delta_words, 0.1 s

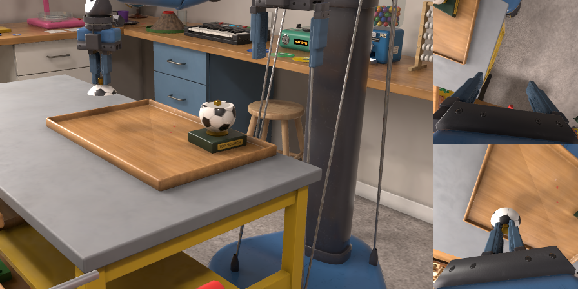R -281 293 1297, -1 100 0, 98 1 -19, 16. L 114 150 854, 0 100 0, 79 0 -61, 94. Base. Camera 426, 0 34 94, 100 -1 0

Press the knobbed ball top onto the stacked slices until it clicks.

R right 47 up 16 near 19 cw 12 tipright 1 close 8 L right 0 B500500500
